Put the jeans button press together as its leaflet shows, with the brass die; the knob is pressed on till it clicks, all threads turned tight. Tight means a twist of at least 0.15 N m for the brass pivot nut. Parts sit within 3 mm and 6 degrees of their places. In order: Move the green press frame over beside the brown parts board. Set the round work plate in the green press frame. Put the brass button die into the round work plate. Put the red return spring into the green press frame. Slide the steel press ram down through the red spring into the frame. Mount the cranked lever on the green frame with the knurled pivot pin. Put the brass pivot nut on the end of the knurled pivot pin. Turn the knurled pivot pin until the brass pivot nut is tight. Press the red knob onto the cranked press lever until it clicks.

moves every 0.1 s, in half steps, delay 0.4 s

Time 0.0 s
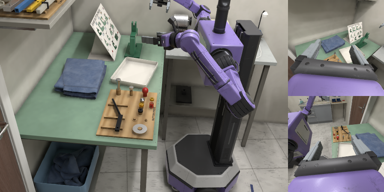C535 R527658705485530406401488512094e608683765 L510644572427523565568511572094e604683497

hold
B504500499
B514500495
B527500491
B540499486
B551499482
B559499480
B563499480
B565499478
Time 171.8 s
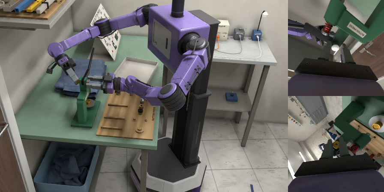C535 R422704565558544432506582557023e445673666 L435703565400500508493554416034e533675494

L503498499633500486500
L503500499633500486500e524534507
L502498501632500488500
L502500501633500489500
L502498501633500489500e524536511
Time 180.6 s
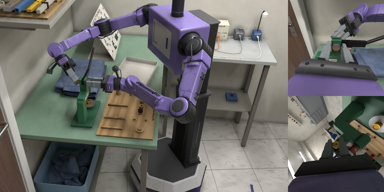C535 R422704565558544431506582557023e445674666 L435703565400501509509495600034e546693499

L502500501633500486500
L502500501633500486500
L502498501624498488500
L503498499588498492500
L501500498546500497500
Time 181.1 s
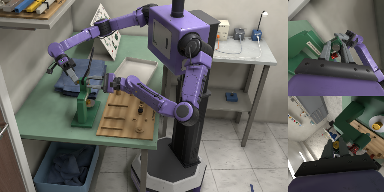C535 R422704565558544431506582557023e445674666 L435703565400500509504413549034e552702504

hold
L500500500
hold
L502498501498500499481
hold
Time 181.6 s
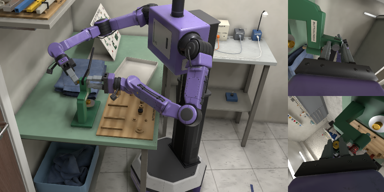C535 R422704565558544431506582557023e445674666 L435703565400500509499400492034e556707508

hold
hold
hold
hold
L500500500494500501500
L500500500456500504500
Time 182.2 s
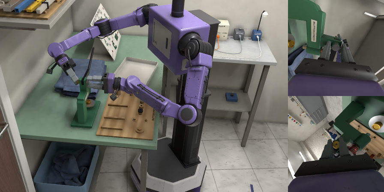C535 R422704565558544431506582557023e445674666 L435703565400500509499400492034e556707508

L500500500414500509500e480478479
L500500500380500513504
L500500500370500514500
L500502500367500514500
L500504500367500514500
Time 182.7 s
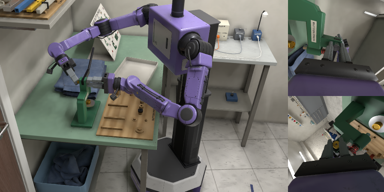C535 R422704565558544431506582557023e445674666 L435703565400500509500400506022e554705506

L500506500367500514500e475466480
L501506498366500513500
L501506498367498511500
L501508498367498511500e478468485
L499508497368498512500e479472488
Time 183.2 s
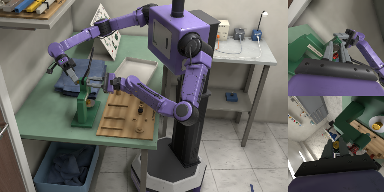C535 R422704565558544431505582557023e445674666 L435703565400499509508449586022e548696500

L499508497367498511500e479472488
L501506496367498511500e479468488
L501506496367498511500
L501506496367498511500
L501506496367498511500e478470493
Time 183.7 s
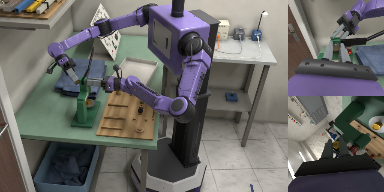C535 R422704565558544431505582557023e445674666 L435703566400499509508546589022e543690497

L501506496368498512500
L501506496373498513500
L501504496397498510500
L501504496425498504500
L501504496447498503500
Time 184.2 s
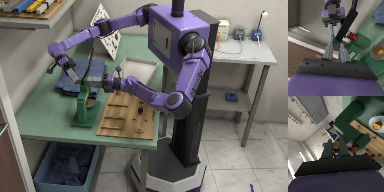C535 R422704565558544431506582557023e445674666 L435703566400499509500600508022e538683495

L501504496454498503500
L501504496454500503500e498494499
L501504496454500503500
L501504496456498504500
L501504496456498504500
